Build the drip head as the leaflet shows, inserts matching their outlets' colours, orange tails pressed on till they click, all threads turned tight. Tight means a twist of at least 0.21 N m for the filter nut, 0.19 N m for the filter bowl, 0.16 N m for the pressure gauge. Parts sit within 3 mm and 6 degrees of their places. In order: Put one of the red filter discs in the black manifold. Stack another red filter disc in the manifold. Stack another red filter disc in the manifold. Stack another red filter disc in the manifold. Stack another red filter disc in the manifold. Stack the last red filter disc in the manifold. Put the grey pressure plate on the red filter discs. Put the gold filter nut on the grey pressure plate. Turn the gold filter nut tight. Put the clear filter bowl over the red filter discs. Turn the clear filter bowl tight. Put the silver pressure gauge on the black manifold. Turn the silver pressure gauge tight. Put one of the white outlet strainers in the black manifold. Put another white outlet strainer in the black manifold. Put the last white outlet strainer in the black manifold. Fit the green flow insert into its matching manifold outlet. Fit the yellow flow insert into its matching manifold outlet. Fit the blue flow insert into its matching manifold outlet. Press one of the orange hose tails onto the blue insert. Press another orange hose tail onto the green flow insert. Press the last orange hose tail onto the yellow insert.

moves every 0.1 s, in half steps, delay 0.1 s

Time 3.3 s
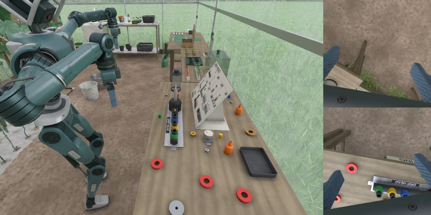C533 R449589399500600500465500594110e413557337 L415581568499600501466499594110e344537590

hold
R500494500 L500494500
R500480500e500482500 L500480500e500482500
R500464500e500464500 L500464500e500464500
R500458500e500456500 L500458500e500456500
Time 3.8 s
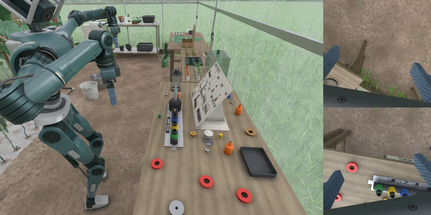C533 R449586399500600500465500594110e413555337 L415578568499600501466499594110e344536590

R500462500e500458500 L500462500e500458500
R500476500e499470498 L500474500e500470500
hold
R500498500
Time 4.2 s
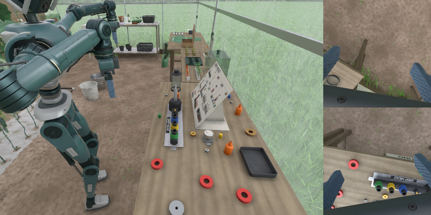C533 R449579399500600500465500594110e413547337 L415571568499600501466499594110e344527590

hold
hold
hold
R500500500 B501501499
B503503494
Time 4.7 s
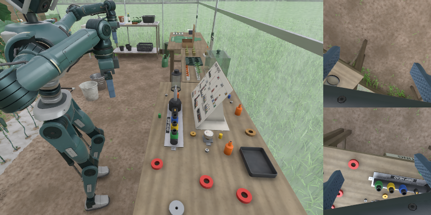C533 R449579399500600500465500594110e413547337 L415571568499600501466499594110e344527590

B507507487
B512512479
B517516472
B522520465
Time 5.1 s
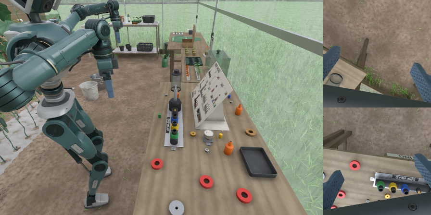C533 R448579399500600500471500596110e409547340 L425571570500600501472499596110e355527596

B525523459
B528525453
B532528448
B535531444
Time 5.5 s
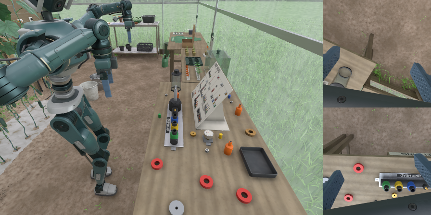C533 R447579400500600500485500599110e400547347 L448571573500600501486499599110e382527608

B537533440
B539534436
B540534435
B540535434
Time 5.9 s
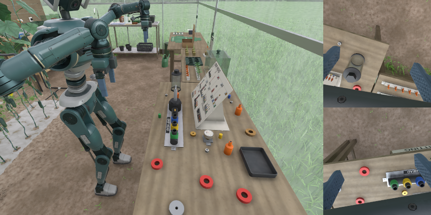C533 R447579402500600500501500600110e392547355 L475571572500600501502499600110e411527616

B540535435
B540535436
B539534437
B537533439
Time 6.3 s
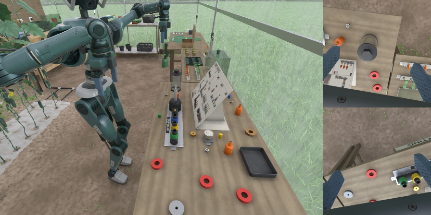C533 R446579404500600500523500597110e381547372 L511571564500600501524499597110e464527621

B535531442
B532528447
B529525453
B525523459
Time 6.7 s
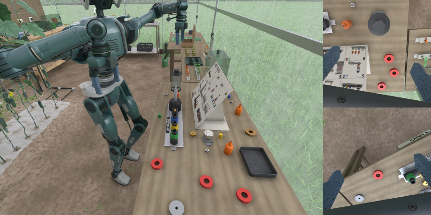C533 R445579405500600500539500592110e377547385 L536571552500600501540499592110e498527616

B521520464
B517516471
B513512478
B508508487
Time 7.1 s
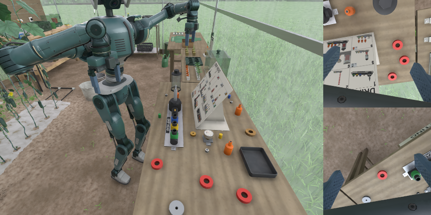C533 R445579406500600500547500588110e375547392 L549571544500600501548499588110e517527611

B504503494
hold
hold
hold
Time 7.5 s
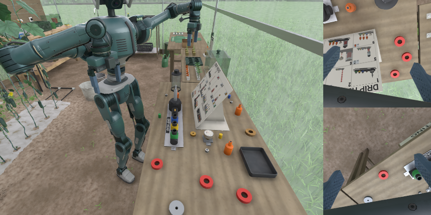C533 R445579406500600500548500588110e375547393 L550571543500600501549499587110e519527611

hold
R513522491503512503466
R529548478504524507500
R544572468506538510500
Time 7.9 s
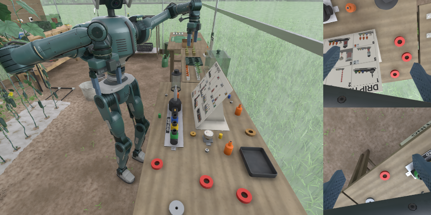C533 R447582404498600501553500585100e376546392 L550571543500600501549499587110e519527611

R554588462509550511500
R560596459511558509500
R562598458512558508500
R562600458514558507500
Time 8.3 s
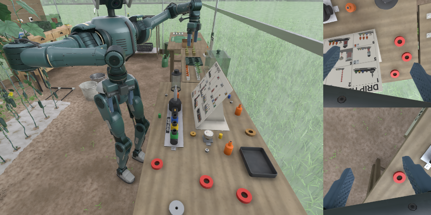C533 R460604395491599513584500555076e391542388 L550571543500600501549499587110e519527611

R563598460514558507500
R566598460514558504500
R567598459515558503500
R567598459516558500500
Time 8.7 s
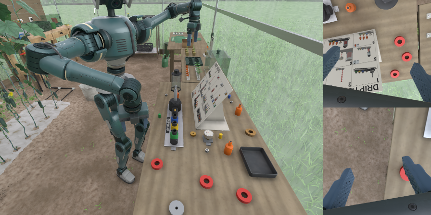C533 R474626386495596527599501515076e408546386 L550571543500600501549499587110e519527611

R567596459514558498500
R567596459516558497500
R567590461516556494500
R554576467510546494500
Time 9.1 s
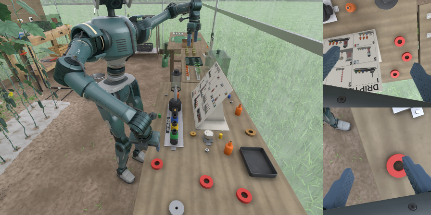C533 R488646378509592538596501473076e425560388 L550571543500600501549499587110e519527611

R540554476508536494500
R522526486505520496500
hold
hold
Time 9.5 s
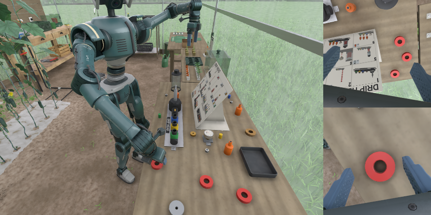C533 R493654374518590539591501457076e431567391 L550571543500600501549499587110e519527611

hold
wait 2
R504516502
R505534503499500498491
R503542503
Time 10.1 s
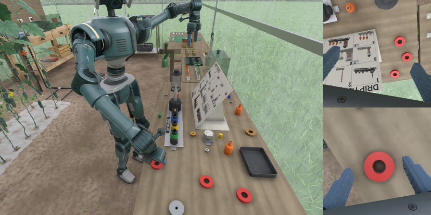C533 R494656374518590539591500458076e432570392 L550571543500600501549499587110e519527611

R500536500
R498520501
hold
R500500500
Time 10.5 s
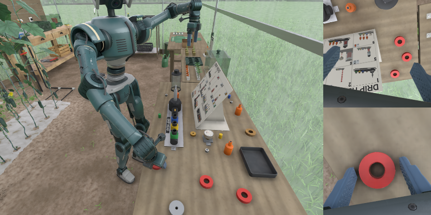C533 R494662375518590538591500458067e434573394 L550571543500600501549499587110e520527611

R500500500500500500482
hold
hold
hold
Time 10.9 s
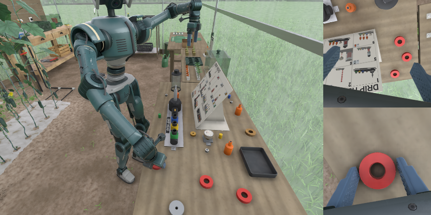C533 R494662375518590538591499458052e434573394 L550571543500600501549499587110e520527611

R500500500500500500495
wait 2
R501474502
R503446510
R506428537e464430470
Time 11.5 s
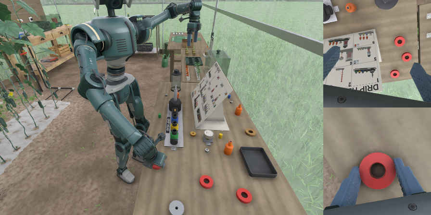C533 R494658375518591538591499458051e431569392 L551571543500600501549499587110e520527611

R512422566
R514422588
R516430599503498500500
R517436606
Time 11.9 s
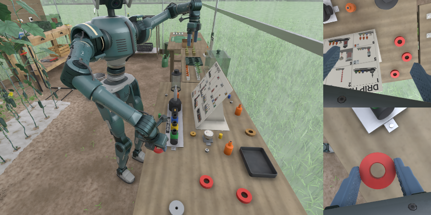C533 R497642390519591538591499457051e423554387 L550571543500600501549499587110e520527611

R518442608501496502500
R520442609
R521444611502496499500e521462506
R521446611502496499500e530456511
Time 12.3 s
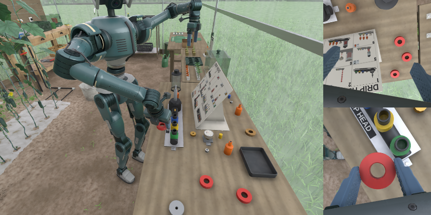C533 R501629413517591538592500460051e425546388 L550571543500600501549499587110e520527611

R522446610e539462514
R527448609501496502500e548468519
R532452609e559470526
R535462612502496499500e570470535
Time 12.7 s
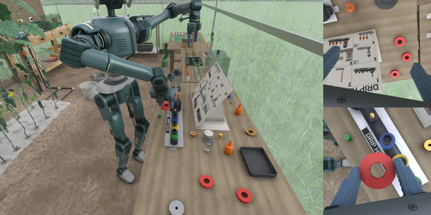C533 R506618437516591539593500462051e435538392 L550571543500600501549499587110e520527611

R538468615502496499500
R536476616
R533482616500496500500
R532486617
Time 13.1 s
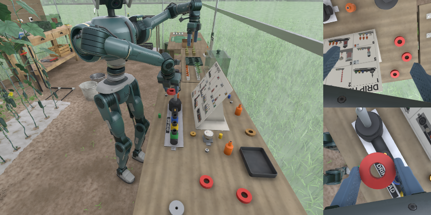C533 R514612462515591540593500464051e451532402 L550571543500600501549499587110e520527611

R533492613502496499500e571484568
R527502590e558496559
R516510562e539502543
R507510530
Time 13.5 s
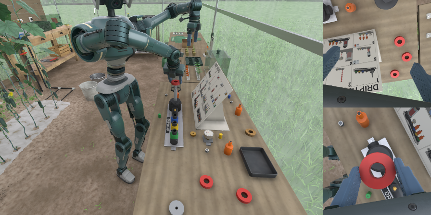C533 R520611482514591540594500467051e462531413 L550571543500600501549499587110e520527611

R502504509
hold
R500500500
R500504500
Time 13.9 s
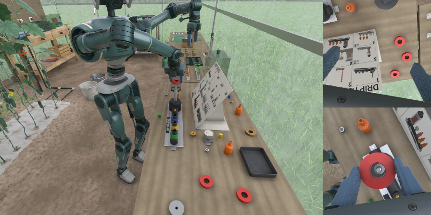C533 R521612486515590540594500467051e465531416 L550571543500600501549499587110e519527611

R499520498
R496540495
R496552495
R497556497
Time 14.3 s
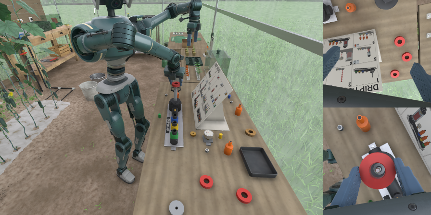C533 R521619485514590540594500467051e466535416 L550571543500600501549499587110e520527611

R498562501
R498570501
R502572499500500500500
R499570498
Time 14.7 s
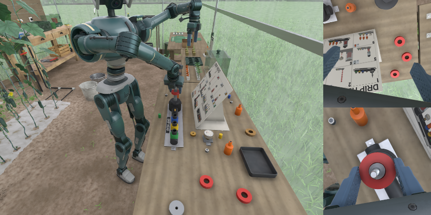C533 R521634486514590540594500467051e469544417 L550571543500600501549499587110e520527611

R500556500
R500540500
R500522500
hold
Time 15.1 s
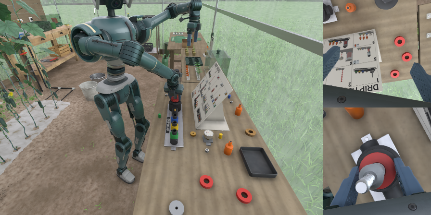C533 R520643486514590540594500467051e471550419 L550571543500600501549499587110e520527611

hold
R500500500500500500514
hold
hold
hold
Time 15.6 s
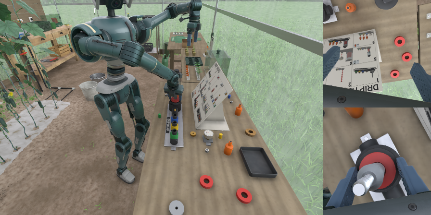C533 R521643485514590540594500467064e471550419 L550571543500600501549499587110e520527611

R500496500 L500502500500498500466
R500474500e497480497 L505520506502484506500
R500444500e492460491 L512542514505468512500
R502410499e486442486 L517560520506456516500
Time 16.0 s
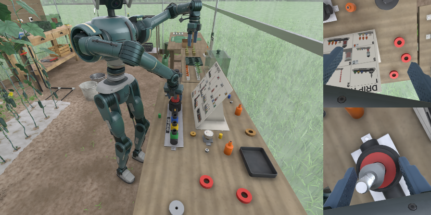C533 R520641486514590540594500467065e470548419 L551572543498600502544499590097e520527611

R500388500e480432486 L518568524506448519500
R499390498e476434487 L518572524503446519500
R494408492 L519572523501446520500
R476428465 L521576522498446520500
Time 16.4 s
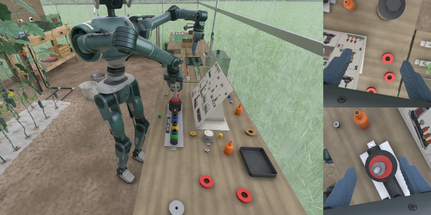C533 R520619485515590540594500467065e466535416 L555586548485599502509499600076e521531610

R456444435 L522574520496446520500e505538506
R439460413 L521572519496446520500
R431472401 L521572516493446519500
R427482396 L524572516490446516500
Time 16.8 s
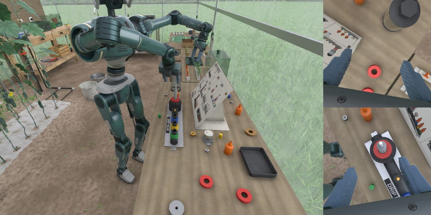C533 R512606473515590540594499467065e452527405 L559603553471595491468499595076e523539611

R426490395e388508443 L526572518489446515500
R425496393e383512452 L526572518487446516500e497538508
R429498398 L527570516486446514500
R440502414 L528572518485446513500
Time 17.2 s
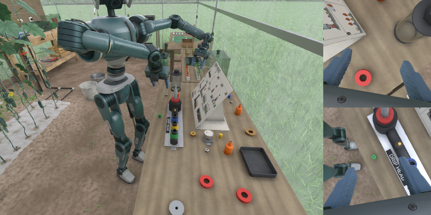C533 R494603448515590541594499467065e421530389 L565621557467588467429499571076e523548612

R454504437 L530570517482446510500
R476504463 L531572518482444507500
L534572518482444507500
L536570517481446506500
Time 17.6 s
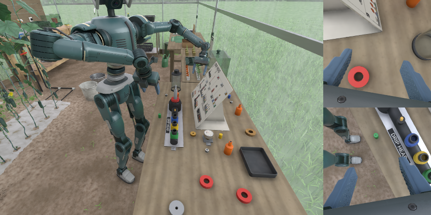C533 R486603437515590541594499467065e411534387 L571637561479581445407500536076e522555613

L534568516480448501500
L530560517482452500500
L524548516484458500500
L515526508492476499500
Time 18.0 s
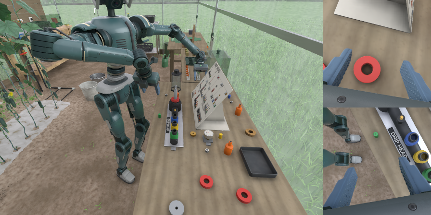C533 R486603437514590541594500467065e411534388 L578651564500572430400500499076e521563613

R500500500
L502500499499498498500
hold
L500500500500500500500
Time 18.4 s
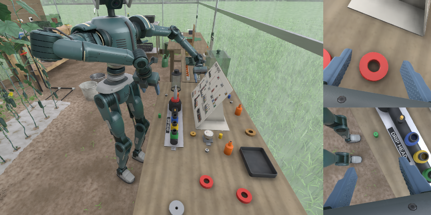C533 R486603437514590541594500467065e411534388 L579653565506570428400500491076e520564613

hold
L500516497
L499536496500500500491
L499546496
